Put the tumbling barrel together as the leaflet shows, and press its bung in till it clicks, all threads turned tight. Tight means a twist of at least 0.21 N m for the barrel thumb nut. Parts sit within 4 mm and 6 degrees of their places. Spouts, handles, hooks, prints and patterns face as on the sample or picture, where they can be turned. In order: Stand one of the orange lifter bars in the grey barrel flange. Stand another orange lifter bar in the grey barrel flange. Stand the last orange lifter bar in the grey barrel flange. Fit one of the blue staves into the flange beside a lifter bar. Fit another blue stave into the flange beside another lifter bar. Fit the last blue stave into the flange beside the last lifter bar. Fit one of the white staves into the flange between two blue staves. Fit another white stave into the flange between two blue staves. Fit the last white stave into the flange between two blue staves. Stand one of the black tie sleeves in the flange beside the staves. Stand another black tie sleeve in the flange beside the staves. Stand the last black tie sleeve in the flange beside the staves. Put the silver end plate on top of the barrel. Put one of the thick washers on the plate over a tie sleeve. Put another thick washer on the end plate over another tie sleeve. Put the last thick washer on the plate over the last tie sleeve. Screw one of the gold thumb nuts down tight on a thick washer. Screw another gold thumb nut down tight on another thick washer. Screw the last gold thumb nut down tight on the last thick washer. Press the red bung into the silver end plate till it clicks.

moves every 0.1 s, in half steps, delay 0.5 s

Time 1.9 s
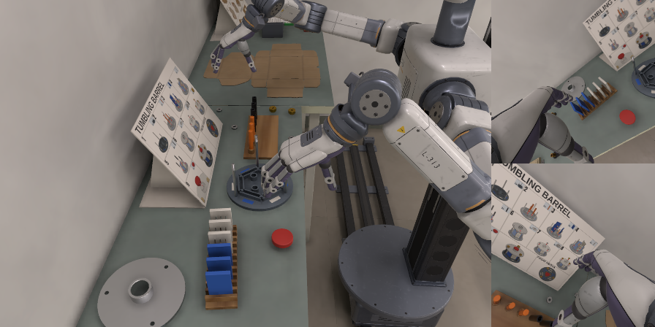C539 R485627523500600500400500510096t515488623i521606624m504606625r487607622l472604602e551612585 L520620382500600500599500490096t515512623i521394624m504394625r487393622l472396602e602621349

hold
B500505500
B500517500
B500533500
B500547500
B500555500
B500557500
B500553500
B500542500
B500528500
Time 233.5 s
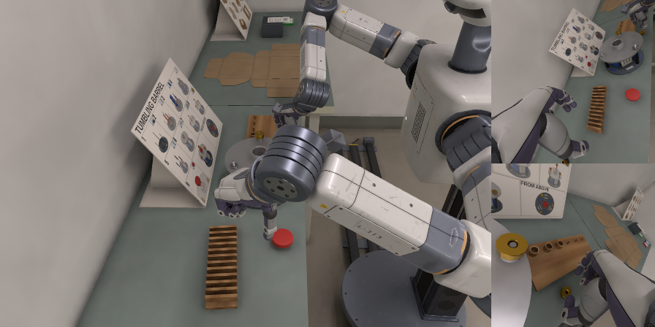C539 R524675499499600500455500589024t516520607i517574608m507544574r490540566l478539559e552597550 L497620361500600500563500422063t515492624i523414626m506415626r490459566l478461559e580606320

hold
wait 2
R499498502
hold
hold
R500500503
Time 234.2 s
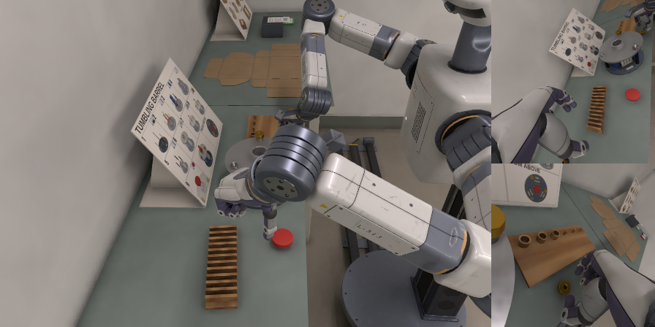C539 R527681501500600501458500591024t516520607i517574608m507544574r490540566l478539559e551601552 L497620361500600500563500422063t515492624i523414626m506415626r490459566l478461559e580606320

hold
hold
R500514500
R499530502499502502500
R500540503
R502540501t501505500i500495500
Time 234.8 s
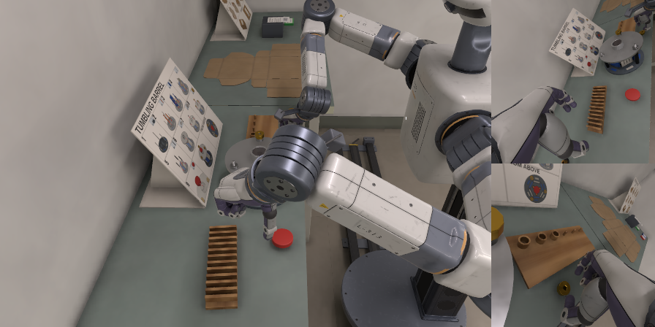C539 R527681502500600501458500591024t516520607i517574608m507544574r490540566l478539559e552601552 L497620361500600500563500422063t515492624i523414626m506415626r490459566l478461559e580606320

R500532500
R501524498t501505500i501495500
R500512500i501495500
Ri501495500
Rt500501500i500495500
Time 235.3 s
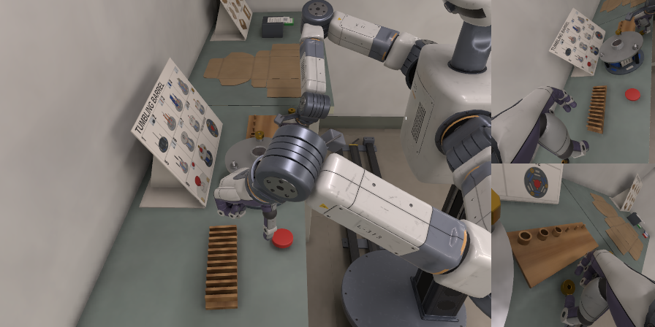C539 R527687502500600500459500591024t516520607i517574608m507544574r490540566l478539559e551604552 L497620361500600500563500422063t515492624i523414626m506415626r490459566l478461559e580606320

Rt499497500i500495500
Rt500500499i500498499
Rt500504499i500497498m500500498r500500498l501500498
Rt501508498i501496497m500500497r500500497
Rt501506498m500500497l501500497
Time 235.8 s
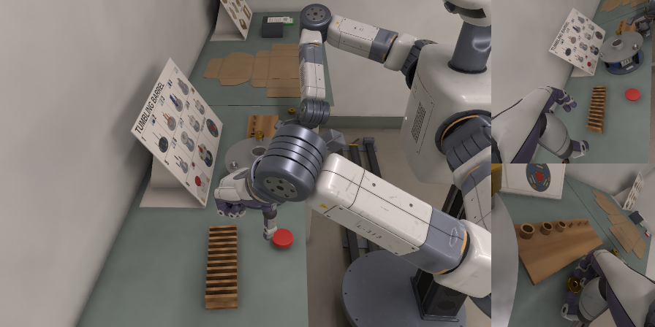C539 R527691502500600500459500591014t517525607i518566608m507544574r490540566l478539559e550607551 L497620361500600500563500422063t515492624i523414626m506415626r490459566l478461559e580606320

Rt501507498i501493498m500500497r500500497
R500488500t500506498i501493497m500500497r500500497l500500498
R500470500m500500497l500500498
R499442492500496500500i501492497m500500497r500500497l500500498
R498416480501492498500
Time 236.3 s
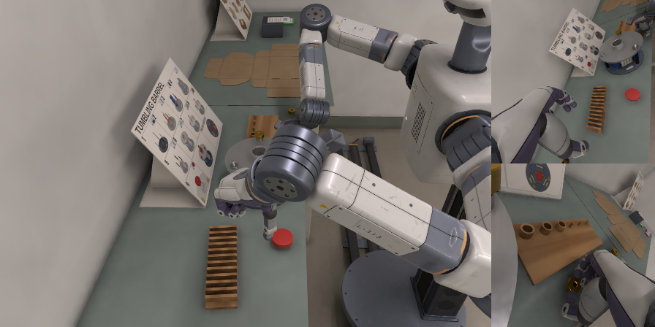C539 R527691502500600500459500591013t517527606i518565608m507544571r491540563l479540557e550607551 L497620361500600500563500422063t515492624i523414626m506415626r490459566l478461559e580606320

R496404462501484498500m500500497r499500497l500501498e509438484
R491406443500476500500e507424464
R488418424500468500500m500500497r500501498l500501498e503420444
R486432412500464500500e498438438
R487446405500462500500e491460440
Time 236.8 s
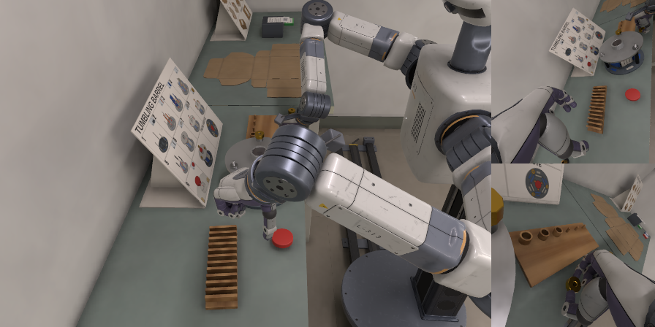C539 R527681501500600500457500590012t517527607i517565608m507544567r491540559l479540554e551601552 L497620361500600500563500422063t515492624i523414626m506415626r490459566l478461559e580606320

R485458403500462500500m500501499r499501499l500501499e487478441
R485464403498460499500e487484444
R485468406498460499500e489488446
R485470406499460502500r500502499e490490447
R485474406499460502500e486504449
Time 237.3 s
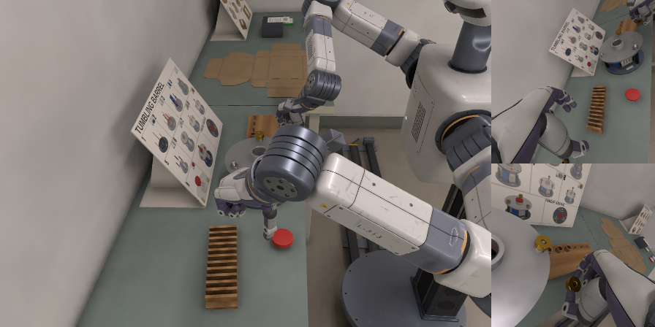C539 R525663485500600501437499578012t517527607i517565608m507544564r491541557l478541552e552587543 L497620361500600500563500422063t515492624i523414626m506415626r490459566l478461559e580606320

R487484413499464502500e484514455
R492500433500472500500
R494514458500482500500
R497522482
R498518496
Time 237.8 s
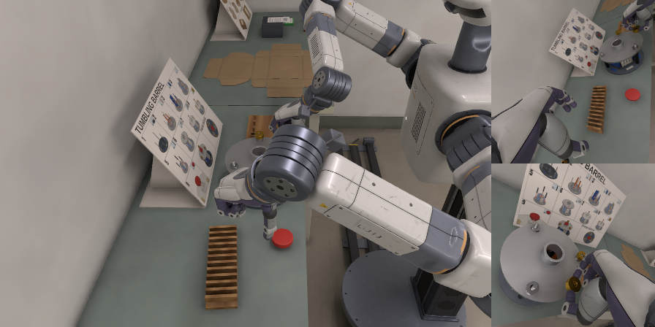C539 R521654461500600501415500553013t517527607i517565608m507545563r490542556l478542551e549583528 L497620361500600500563500422063t515492624i523414626m506415626r490459566l478461559e580606320

R500510500
hold
hold
hold
R500508500
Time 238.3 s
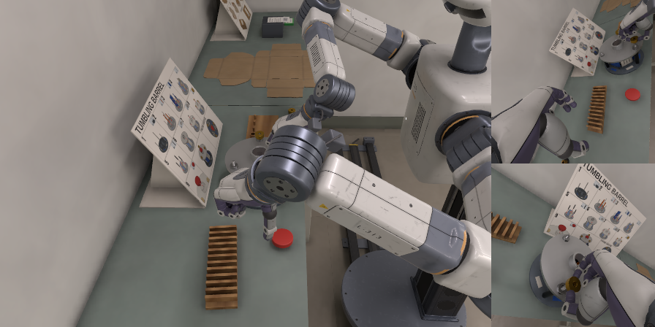C539 R519656449500600501407500537013t517527607i517565608m507545563r490543556l478542551e546586519 L497620361500600500563500422063t515492624i523414626m506415626r490459566l478461559e580606320

R500516500
R501522498
R500520497
R500514500
R500504500
hold
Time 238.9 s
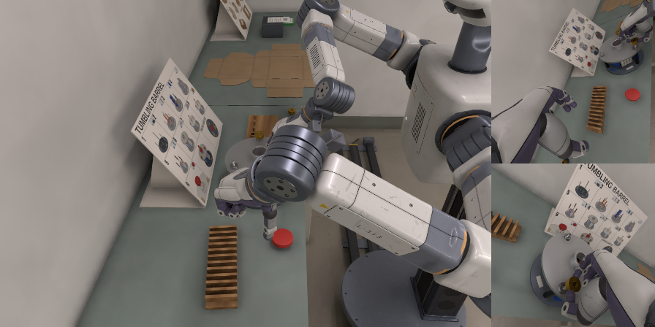C539 R519658449500600500407500537013t517527607i517565608m507545563r490543556l478542551e545587519 L497620361500600500563500422063t515492624i523414626m506415626r490459566l478461559e580606320

hold
R500504500500514500500
R502504501500534500500
R503504500498570499500
R501504498498602499500e476554435
R503504497500622500500e474570428
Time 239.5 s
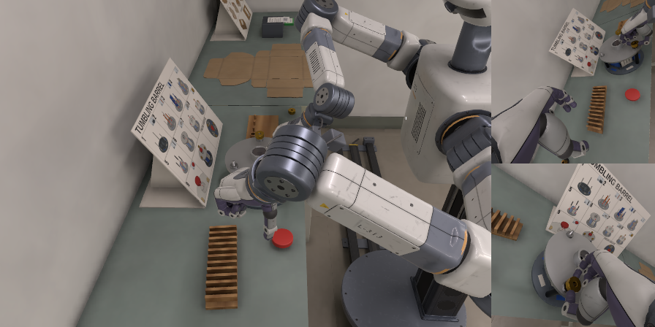C539 R519660448500600500407500537013t517527607i517565608m507545563r490543556l478542551e545588519 L497620361500600500563500422063t515492624i523414626m506415626r490459566l478461559e580606320

R503504497501626498500
R503504497501624498500e499518436
R503504497501616498500t500504498i501494497e506500447
R501504496500578500500t500501499i500498499
Rt500499500i500501500
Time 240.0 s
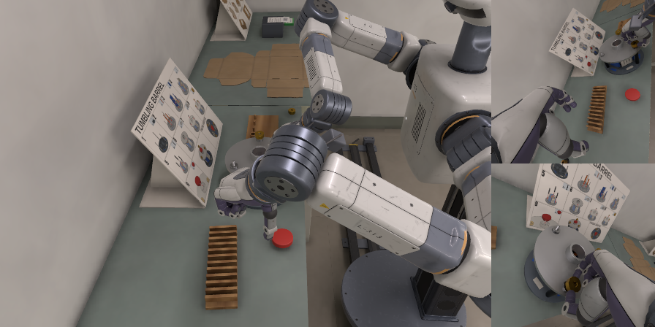C539 R520660448500600499430500571013t517527607i517565608m507545563r490543556l478542551e543592510 L497619361500600500563500422063t515492624i523414626m506415626r490459566l478461559e580606320

R500502500500508500500t500496500i500503500
Rt499494500i499504500
Rt499495501
Rt500499500i500503500m500499503r500498502l500499502
Rm500499507r500499504l501498503
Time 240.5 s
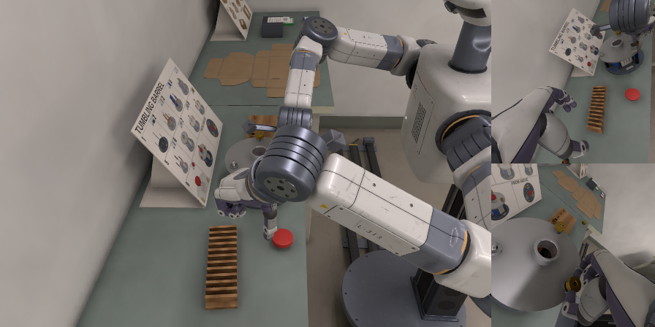C539 R520661448500600500516500599013t517528606i517565608m507545563r490543556l478542551e541598497 L497620360500600500563500422063t515492624i523414626m506415626r490459566l478461559e580606320

R504500498i500501500m500498507r500497505l501498505
R525498489m500500506r500499506
R541498485m500500505
R531498500r500500504l500500502
R501498524e501490524
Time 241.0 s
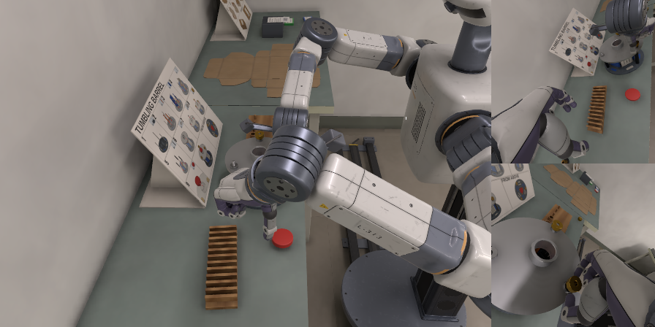C539 R520661448500600500520500598020t516522607i517570608m507545563r490543556l478542551e541598497 L497620360500600500563500422063t515492624i523414626m506415626r490459566l478461559e580606320

R463500540r500500502l500500502e498494530
R439500540l500500502e498500524
R434502525r500500501e497506503
R440506512t507504498e499510486
R473506485t504505498e503506469
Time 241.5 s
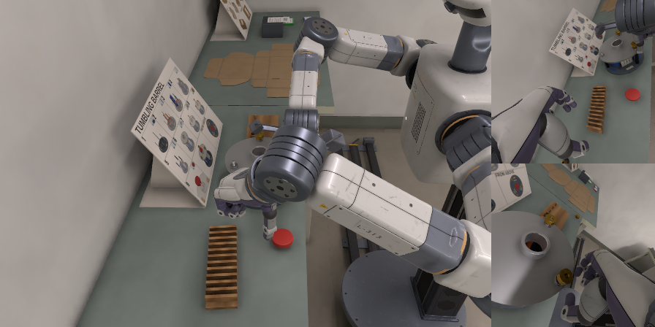C539 R526661447500600500520500598019t517523606i517571608m507543574r490540564l479539557e542597498 L497620360500600500563500422063t515492624i523414626m506415626r490459566l478461559e580606320

R513500456t501501500e508500457
R548496444
R566498451t499499500
R565502476i500497499
R551502499i500491498
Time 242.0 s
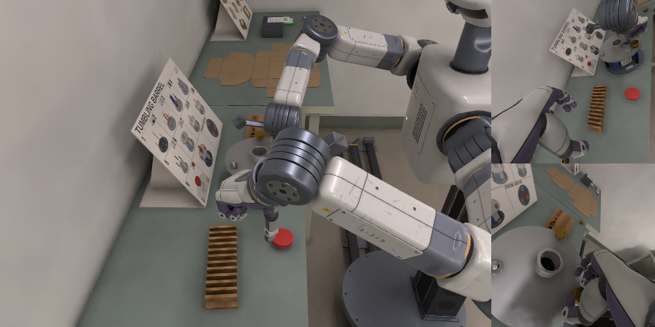C539 R513661452500600500520500598019t517523606i517571608m507543574r490540566l478539559e541598498 L496620361501600500563500422063t515492624i523414626m506415626r490459566l478461559e580606320

R518500528e493500536
R487500546i500499500e491504548
R455502553
R437502546i500501500
R435500524
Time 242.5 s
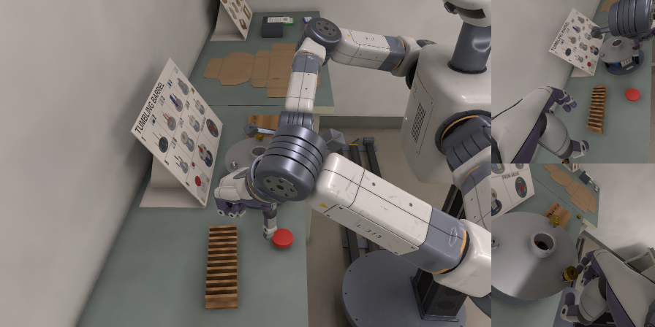C539 R525661443500600500520500598019t517523606i517572608m507543574r490540566l478539559e543597493 L497619361500600500563500422063t515492624i523414626m506415626r490459566l478461559e580606320

R441504510t508504498
R473506485t505505497e504502467
R512502458t501501499e508496454
R548498444t499500500
R566498451
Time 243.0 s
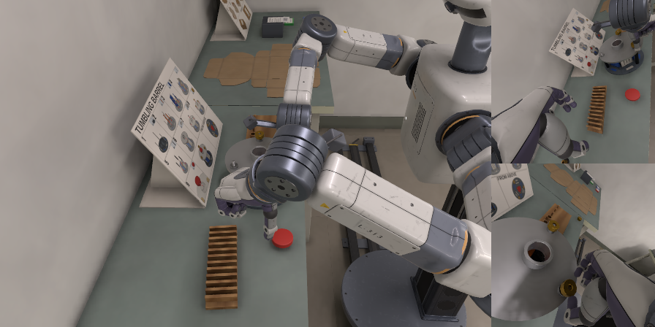C539 R521660450500600499519501598022t510520608i517570608m507543574r490540566l478539559e541597500 L497619360500600500563500422063t515492624i523414626m506415626r490459566l478461559e580606320

R565502476
R551502499i500491498
R519500527
R487500546i500499500
R455500553
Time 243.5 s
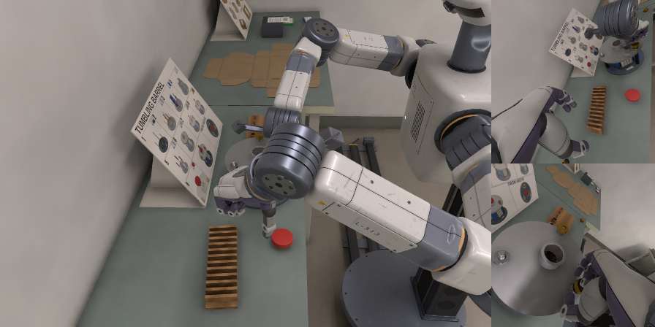C539 R517661446500600501520500598020t518524606i517573608m507543574r490540566l478539559e542598493 L497619361500600500563499422063t515492624i523414626m506415626r490459566l478461559e579606320

R437500543
R434500522i500501500
R440504509t508504498
R473506485t505505497
R512502458t501501500
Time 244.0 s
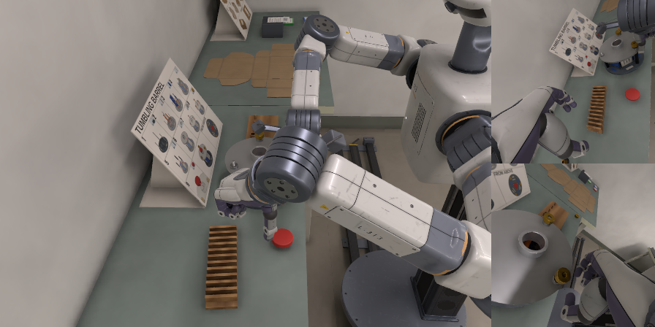C539 R524661449500600500520500598018t517523606i517570607m507543574r490540566l478539559e542596499 L497620360500600500563500422063t515492624i523414626m506415626r490459566l478461559e580606320

R549498445
R566498451
R565500476
R554502496t499500500i500491498
R529500506
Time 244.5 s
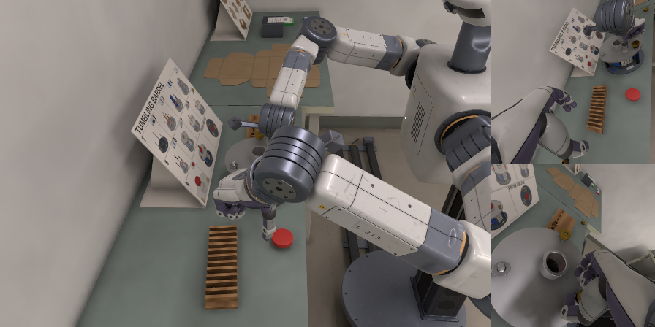C539 R513661451500600500520500598019t518523606i517571608m507543574r490540566l478539559e541598497 L496620361501600500563499422063t515492624i523414626m506415626r490459566l478461559e580606320

R512500505i500499500
hold
hold
hold
R489502522
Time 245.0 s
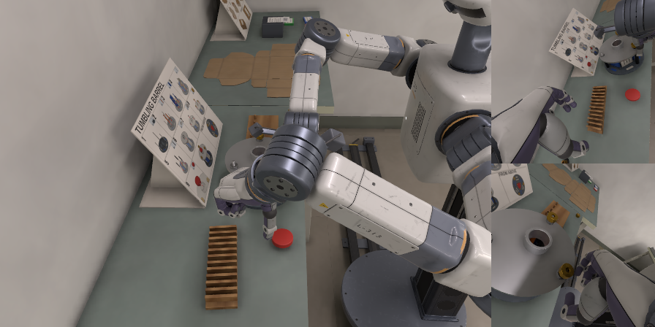C539 R527661443500600500520500598019t517523607i517570607m507543574r490540566l478539559e542597494 L497620361500600500563500422063t515492624i523414626m506415626r490459566l478461559e580606320

R474502546
R452502556
R438500545
R432500524
R437504509t510503498
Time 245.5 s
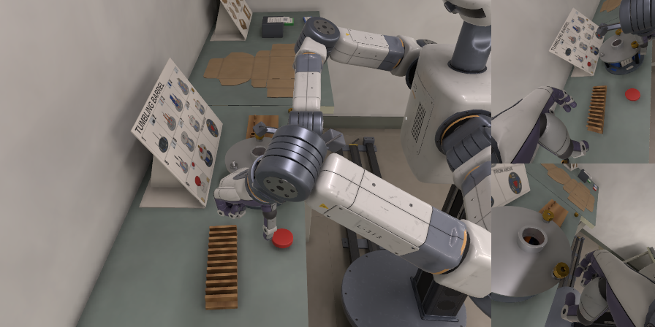C539 R527661444500600500520500598018t516524607i517570608m507543574r490540566l478539559e542597494 L497620361500600500563500422063t515492624i523414626m506415626r490459566l478461559e580606320

R469506487t508506496
R511502459t502502499
R549498445e510492464
R568498450t498499501
R565500476
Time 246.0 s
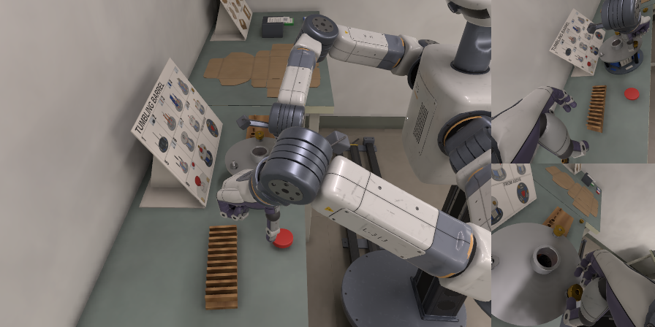C539 R516660451500600501519500598021t514521608i517570608m507543574r490540566l478539559e541598500 L497620359500600500563500422063t515492624i523414626m506415626r490459566l478461559e580606320

R551502499
R518500528i501497499
R487500546i500499500
R455500553
R437500543
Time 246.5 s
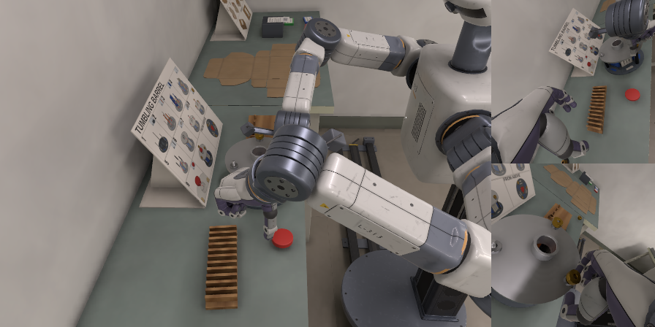C539 R522661444500600500520500598021t517524606i516576609m507543574r490540566l478539559e542598493 L497619361500600500563500422063t515492624i523414626m506415626r490459566l478461559e580606320

R432502524i500501500
R437506509t510504498
R472506487t507506497
R512500458t502502499
R549496445t499500500
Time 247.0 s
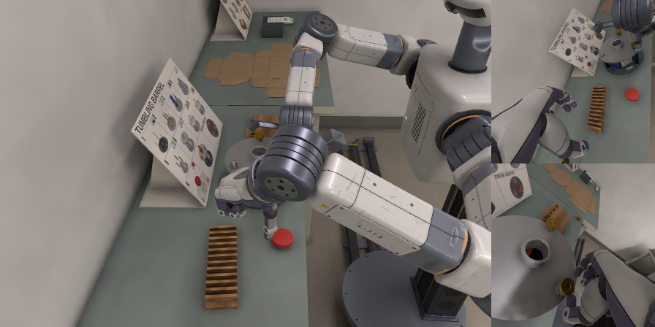C539 R522661450500600499519501598021t510521607i517570608m507543574r490540566l478539559e542596500 L497619360500600500563500422063t515492624i523414626m506415626r490459566l478461559e580606320

R566498451
R565502476
R551502499i500492498
R518500528
R487500546i500499500
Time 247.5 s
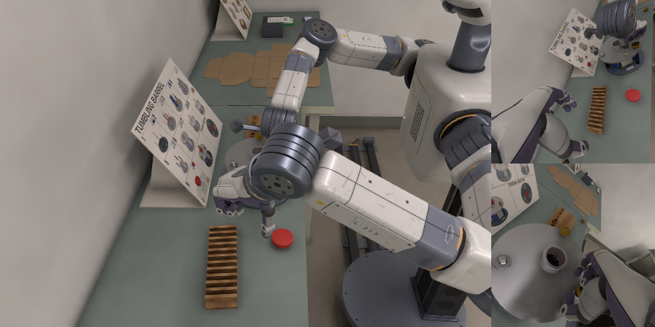C539 R515661448500600500520500598018t518524606i517571608m507543574r490540566l478539559e542599496 L496619361501600500563499422063t515492624i523414626m506415626r490459566l478461559e579606320

R455502553
R438502545
R434502525
R438506511t509504498
R472506487t506506497
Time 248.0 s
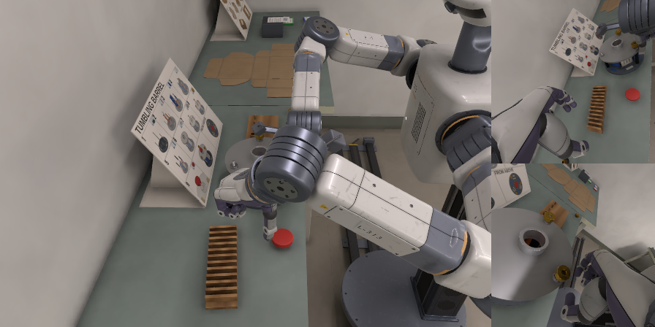C539 R525661448499600500520500598018t517523606i517570607m507543574r490540566l478539559e542597498 L497620360500600500563500422063t515492624i523414626m506415626r490459566l478461559e580606320

R512500458t501502499
R549496445t499500500
R566498451
R565502476
R551502499i500492498
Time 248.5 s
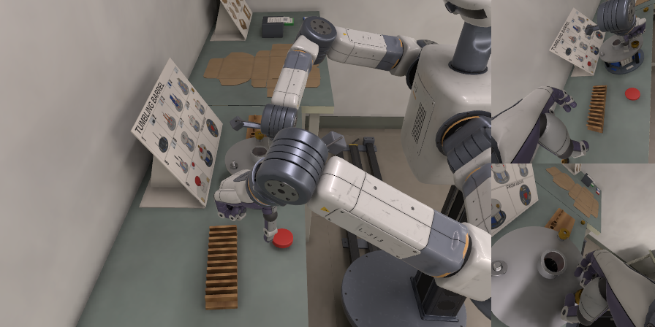C539 R513662452500600500520500598019t517523607i517570608m507543574r490540566l478539559e541598499 L496620360501600500563500422063t515492624i523414626m506415626r490459566l478461559e580606320

R518500528
R487500546i500499500
R455500553i500501500
R437500543
R432502524
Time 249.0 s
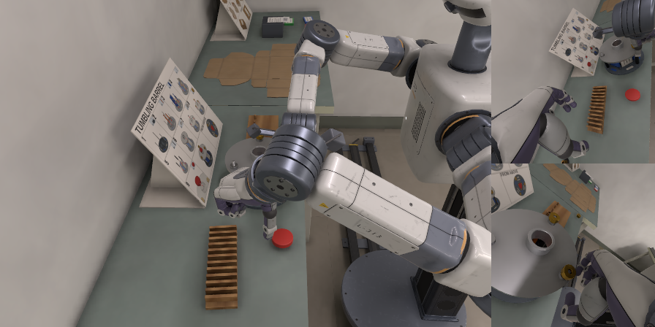C539 R525661443500600500520500598019t517523606i517572608m507543574r490540566l478539559e542599493 L497619361500600500563500422063t515492624i523414626m506415626r490459566l478461559e580606320

R437506512t509503498
R471506488t506505497e503504469
R512500458t501501499e508496457
R551496443t499500500
R567498449
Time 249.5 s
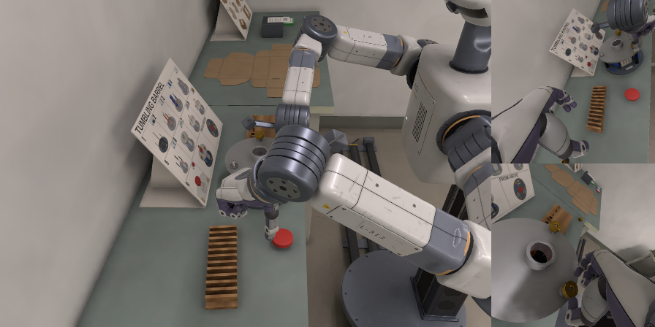C539 R519661450500600499519501598023t510519608i517571607m507543574r490540566l478539559e541598500 L498619360500600500563500422063t515492624i523414626m506415626r490459566l478461559e580606320

R563502478
R551502496i500492499
R529500506
R512500505i500499500
hold
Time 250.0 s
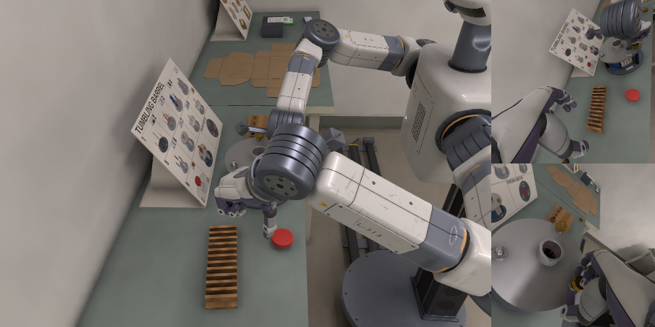C539 R520661444500600501520499598022t517523606i517578609m507543574r490540566l478539559e542598493 L497619360500600500563500422063t515492624i523414626m506415626r490459566l478461559e580606320

hold
R500500500
R494500510
R481500531
R463502547e493506542
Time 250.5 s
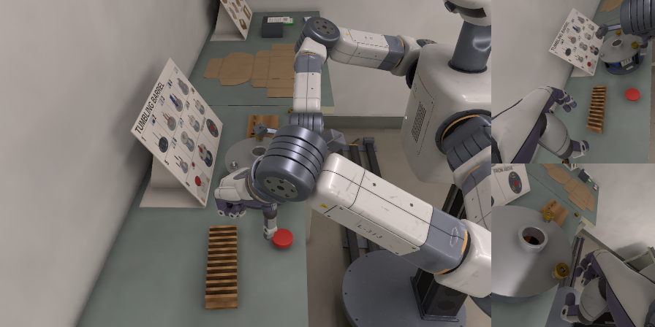C539 R527661444500600500520500598018t517523606i517570608m507543574r490540566l478539559e542597495 L497620361500600500563500422063t515492624i523414626m506415626r490459566l478461559e580606320

R446502548
R439502532
R438502518t506502500
R459504499t507505498
R494502474t503503499e505498463
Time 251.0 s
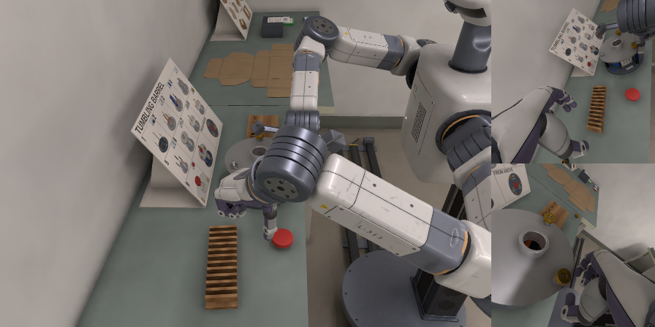C539 R524662449500600500520500598019t517523606i517570608m507543574r490540566l478539559e541597499 L497620360500600500563500422063t515492624i523414626m506415626r490459566l478461559e580606320

R530500452t500501500
R555498447
R561500465t499499500
R557500488t499499500
R534500513i501493499
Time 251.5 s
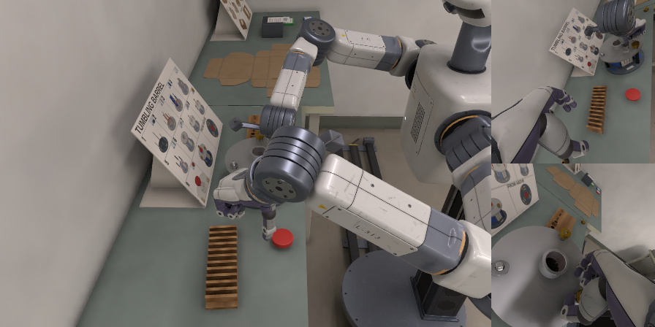C539 R513662451500600500520500598018t518523606i517570608m507543574r490540566l478539559e541599499 L496620361501600500563499422063t515492624i523414626m506415626r490459566l478461559e580606320

R503498537i500498500
R471500546i500500499
R446500548i500501500
R440502530
R439504516t507502499
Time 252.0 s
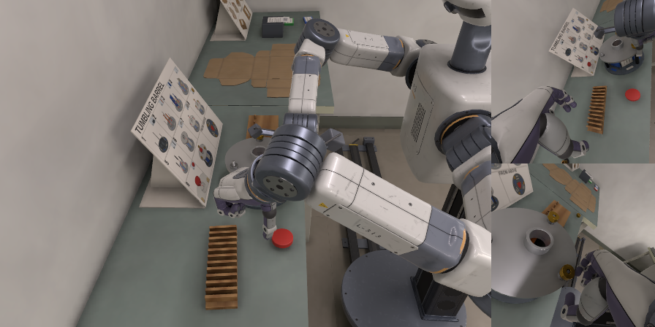C539 R526662444500600500520500598019t517523607i517570608m507543574r490540566l478539559e542598495 L497620361500600500563500422063t515492624i523414626m506415626r490459566l478461559e580606320

R453506500t511504497
R485504477t508504497
R529500457t501501500
R566496451
R555498476
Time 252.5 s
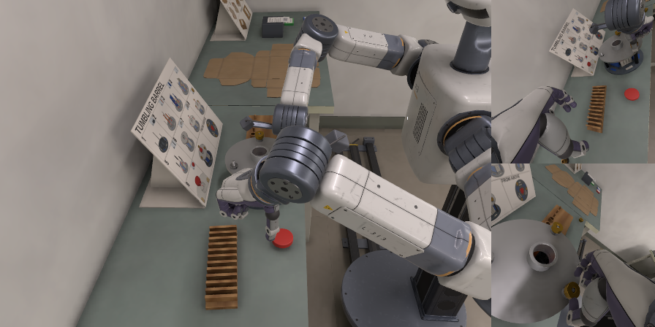C539 R519661450500600500518500598022t508520608i517570608m507543574r490540566l478539559e541598500 L498619359500600500563500422063t515492624i523414626m506415626r490459566l478461559e580606320

R515502510
R481502528i500496499
R482500521t499500500
hold
Ri500501500
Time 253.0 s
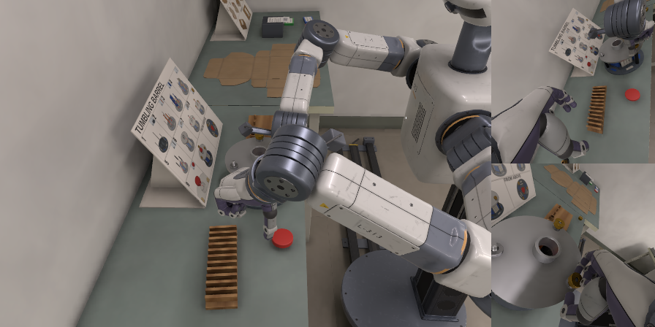C539 R521662445500600501520500598021t518524606i517575609m507543574r490540566l478539559e542599494 L497619360500600500563500422063t515492624i523414626m506415626r490459566l478461559e579606320

Ri500501500
R499500502500496500500
R499500502500484500500
R500500503500468500500e498500512
R502500501500442500500
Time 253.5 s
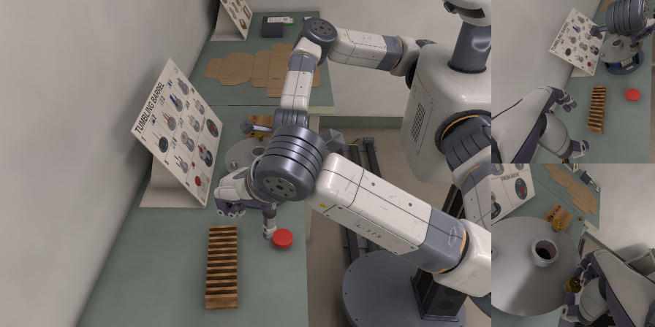C539 R520662448500600500520500598018t517524607i517570608m507543574r490540566l478539559e541599497 L497620361500600500563500422063t515492624i523414626m506415626r490459566l478461559e580606320

R500500503500422500500e496502533
R497500503500410500500e495504543
R497500503500410500500t501505500i501495500
R499500502500410500500
R500498500500414500500t500500499i500495500e511466552
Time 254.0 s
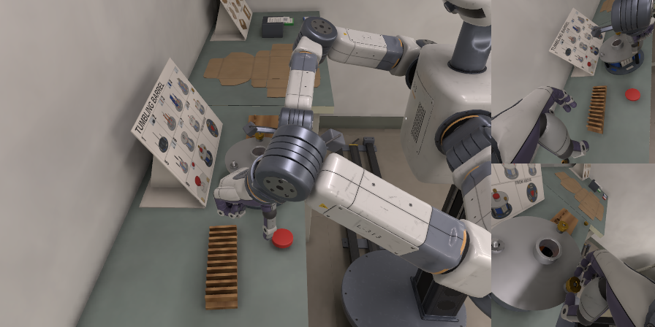C539 R520662448500600500499500600018t517524607i517571608m507543574r490540566l478539559e541598499 L497620361500600500563500422063t515492624i523414626m506415626r490459566l478461559e580606320

R499500502500444500500t499499499i500495500
Rt499501499i500497499
R500502500500510500500t501511496i502490495m500500498r500500498l501500498
R501500498500528500500t502520493i503485491m500500497r500500497
R501500498500538500500t502521491i503483490m500500497l501500497e493518478
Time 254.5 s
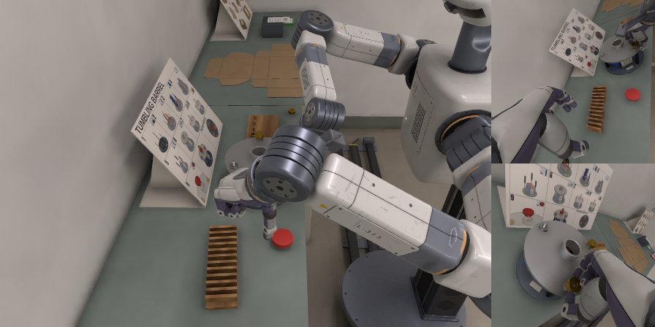C539 R520662448500600500435500576014t518526607i518567608m507543574r490540566l478539559e541597508 L497620361500600500563500422063t515492624i523414626m506415626r490459566l478461559e580606320

R500500500500538500500t504522490i504480489m500500497r500500497
R502500501500538500500t505522490m500500497r500500497l501500498
R502500501500538500500m500500497l500500498
R500502500500540500500t506522489i503480488m500500497r500500497l500500498
R502502501500538500500
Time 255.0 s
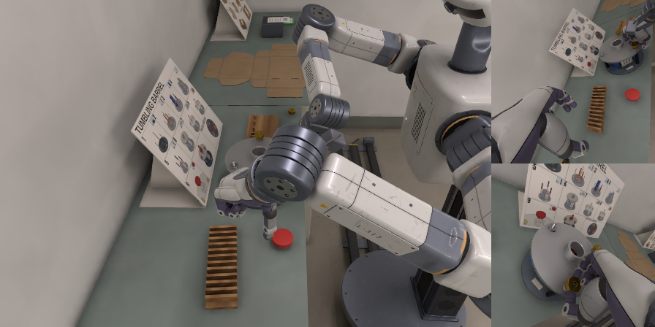C539 R520662449500600500431500572012t516527606i518564607m507543572r490540564l479539557e542594511 L497620361500600500563500422063t515492624i523414626m506415626r490459566l478461559e580606320

R502502501500538500500m500500497r500501497l500501498
R502502501500538500500
R502502501500540500500
R503502500500540500500t509522489m500501498r500501498l500501498e501504483
R503502500498540499500
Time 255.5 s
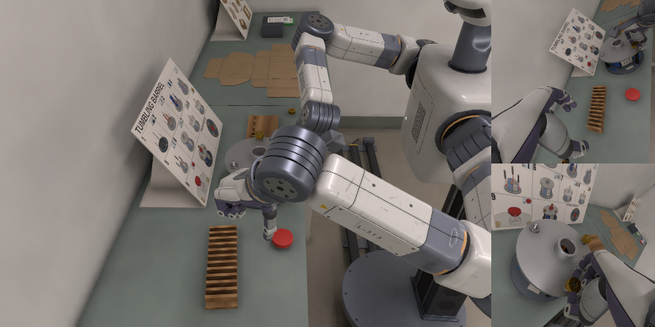C539 R520662448500600500457500590012t513527607i519564608m507543567r490540560l479540554e541598505 L497620360500600500563500422063t515492624i523414626m506415626r490459566l478461559e580606320

R503502500498538499500e503494484
R502502501500526500500m500501499r499502499
hold
hold
hold
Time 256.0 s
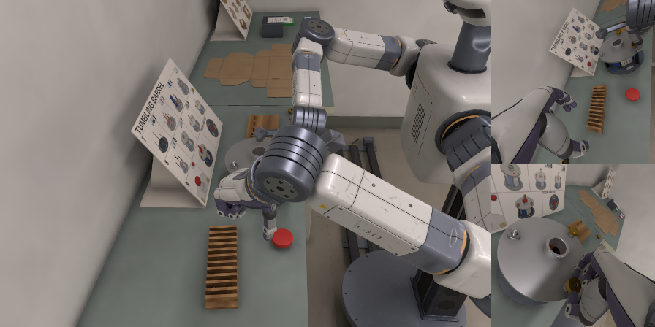C539 R520662448500600500487500599012t513528607i519564608m507544564r490541557l478541552e541600501 L497620361501600500563499422063t515492624i523414626m506415626r490459566l478461559e580606320

Rt509517492i502484491
Rt503506498i500494498
R500502500t499499500i499501500
Rt498497500i498503500
Rt499495500i499505500
hold
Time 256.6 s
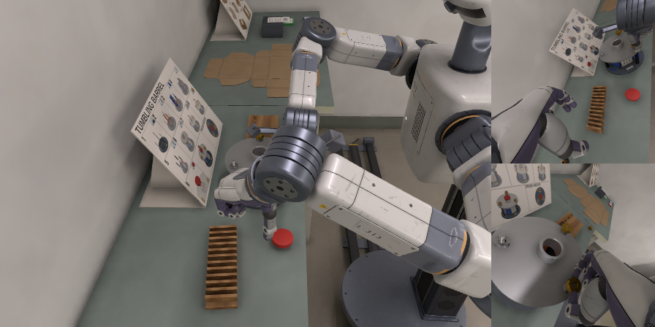C539 R520661448500600500501500600012t513528607i520564608m507545563r490543556l478541551e541599499 L497620361500600500563500422063t515492624i523414626m506415626r490459566l478461559e580606320

Rt501499500i499503500m500499502r500499501l500499501
Rt503501500i499501500m500499505r500499502l501498503
R500496500t504499500i498502500m500499506r500498506l501498505
R500482500m500500506r500499504e506482500
R500466506500498500500t502496499i498504499m500500506e510468506
